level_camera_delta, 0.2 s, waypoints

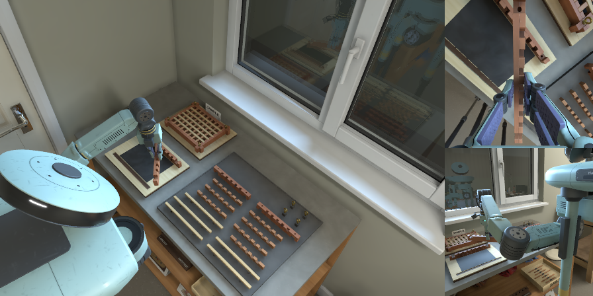R -219 1110 950, 11 99 6, 99 -11 5, 15. Base. Camera 1250, 3 75 66, 100 -4 0

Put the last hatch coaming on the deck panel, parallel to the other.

R472500502499481499485 B500500500
